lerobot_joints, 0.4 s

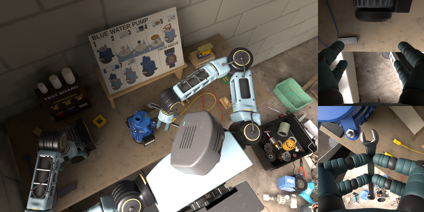R joints 108 32 -102 129 100 -79 145, 316 -58 974, 0 0 -100, 63 -78 0, 4, tips 19 -10 109, 19 10 108, -19 9 108, -19 -9 109. L joints 131 95 -116 128 96 -103 124, 342 369 1023, 0 0 -100, -1 -100 0, 86, tips 19 51 131, 19 -51 131, -19 -51 131, -19 51 132. Torso joints 692. Base. Camera -33 219 2009, 38 -25 -89, -48 -87 4
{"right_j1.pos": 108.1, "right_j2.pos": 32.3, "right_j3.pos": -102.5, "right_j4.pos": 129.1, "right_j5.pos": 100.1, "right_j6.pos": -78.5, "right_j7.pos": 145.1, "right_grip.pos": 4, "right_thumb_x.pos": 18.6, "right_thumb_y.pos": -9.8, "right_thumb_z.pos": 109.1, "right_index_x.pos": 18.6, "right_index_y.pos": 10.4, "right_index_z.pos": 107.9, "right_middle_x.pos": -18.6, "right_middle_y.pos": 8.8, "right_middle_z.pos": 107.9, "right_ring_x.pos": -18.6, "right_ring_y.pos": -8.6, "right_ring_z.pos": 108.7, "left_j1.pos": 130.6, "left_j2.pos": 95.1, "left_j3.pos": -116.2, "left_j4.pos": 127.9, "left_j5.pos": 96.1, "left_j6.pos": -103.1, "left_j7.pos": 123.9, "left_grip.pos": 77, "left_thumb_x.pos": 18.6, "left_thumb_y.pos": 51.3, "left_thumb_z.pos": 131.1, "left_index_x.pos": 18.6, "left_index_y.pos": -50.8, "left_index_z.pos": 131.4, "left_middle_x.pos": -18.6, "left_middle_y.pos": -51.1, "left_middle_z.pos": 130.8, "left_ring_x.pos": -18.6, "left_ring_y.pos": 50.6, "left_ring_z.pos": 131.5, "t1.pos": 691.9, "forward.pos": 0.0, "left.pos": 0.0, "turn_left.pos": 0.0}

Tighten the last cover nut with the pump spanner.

{"right_j1.pos": 107.2, "right_j2.pos": 34.4, "right_j3.pos": -102.1, "right_j4.pos": 128.6, "right_j5.pos": 99.9, "right_j6.pos": -79.5, "right_j7.pos": 131.7, "right_grip.pos": 0, "right_thumb_x.pos": 18.6, "right_thumb_y.pos": -4.6, "right_thumb_z.pos": 105.5, "right_index_x.pos": 18.6, "right_index_y.pos": 3.7, "right_index_z.pos": 103.3, "right_middle_x.pos": -18.6, "right_middle_y.pos": 2.1, "right_middle_z.pos": 102.2, "right_ring_x.pos": -18.6, "right_ring_y.pos": -3.3, "right_ring_z.pos": 105.2, "left_j1.pos": 130.6, "left_j2.pos": 95.1, "left_j3.pos": -116.2, "left_j4.pos": 127.9, "left_j5.pos": 96.1, "left_j6.pos": -103.1, "left_j7.pos": 123.9, "left_grip.pos": 78, "left_thumb_x.pos": 19.3, "left_thumb_y.pos": 50.7, "left_thumb_z.pos": 130.9, "left_index_x.pos": 18.6, "left_index_y.pos": -51.0, "left_index_z.pos": 131.4, "left_middle_x.pos": -18.6, "left_middle_y.pos": -52.1, "left_middle_z.pos": 130.6, "left_ring_x.pos": -18.6, "left_ring_y.pos": 51.7, "left_ring_z.pos": 131.3, "t1.pos": 691.9, "forward.pos": 0.0, "left.pos": 0.0, "turn_left.pos": 0.0}
